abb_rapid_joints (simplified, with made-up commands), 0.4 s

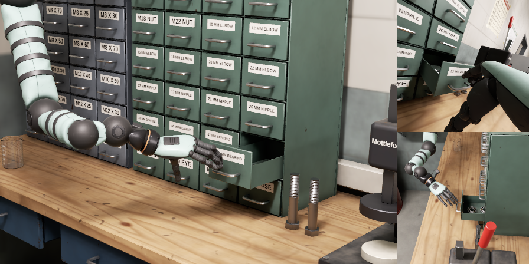R joints 13 25 75 -73 -25 31, 564 150 157, 13 56 -82, 71 53 47, 96, tips 15 -12 123, 26 105 124, 5 106 125, -16 106 122, -40 102 103. Torso joints 439. Camera 1667 -1019 648, -67 71 -24, 73 69 1
MoveAbsJ [13.4,24.8,75.1,-72.9,-25.0,30.9], v10, fine, tool0;
g_MoveTo 96.0;
Set_thumb [15.0,-12.1,123.1];
Set_index [25.9,105.5,124.4];
Set_middle [5.0,106.4,125.3];
Set_ring [-16.1,106.2,121.7];
Set_little [-39.7,102.0,103.2];
Set_torso [438.9];

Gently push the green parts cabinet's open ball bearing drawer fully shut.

MoveAbsJ [11.0,24.6,75.0,-70.3,-25.3,30.4], v50, fine, tool0;
Set_thumb [15.0,-12.0,123.1];
Set_index [25.9,105.4,124.4];
Set_ring [-16.1,106.2,121.8];
